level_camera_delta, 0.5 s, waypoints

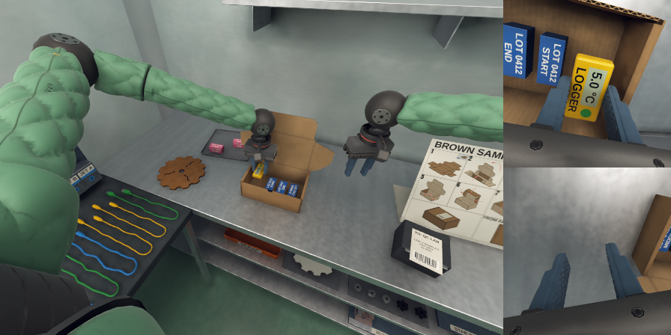R 321 453 462, 0 100 0, -100 0 -5, 40. L 31 563 587, 0 100 0, -93 0 37, 35. Base. Camera 658, 0 69 73, 100 0 0

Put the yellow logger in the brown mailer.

R500500501 L501571501500501500497 B500500500
